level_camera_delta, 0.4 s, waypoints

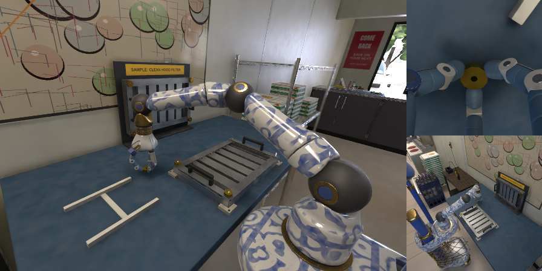R -194 412 616, 0 100 -1, -77 1 64, 22, tips 0 -19 146, 17 10 146, -16 9 145. Base. Camera 1301, 3 39 92, 100 -7 0

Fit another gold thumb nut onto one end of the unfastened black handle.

R506463501500499500485t500507497i492493496m506497497 B500500500
